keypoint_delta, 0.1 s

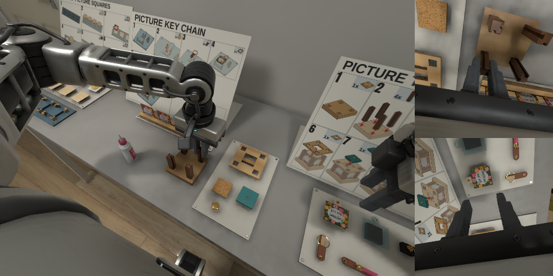R 294 320 139, -1 100 0, -49 0 -87, 40. L -17 403 292, 0 100 0, -87 0 49, 13. Base. Head 25 50. Camera 461, 0 77 64, 100 0 0

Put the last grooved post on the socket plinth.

R500500500 L500502500504499498496499502 B500500500 E500500
